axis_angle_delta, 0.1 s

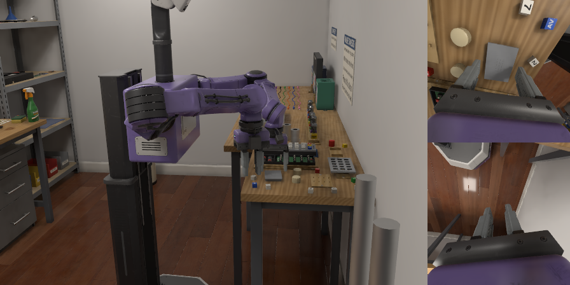R 380 -246 142, 0 0 -100, 92 38 0, 28. L 423 68 40, 1 0 -100, -99 -11 0, 74. Base. Camera 524 -1441 589, -20 94 -29, 98 20 -3

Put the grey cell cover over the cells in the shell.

right position: 0.0 0.0 0.0
left position: -0.2 0.1 -1.5
base: 0.0 0.0 0.0
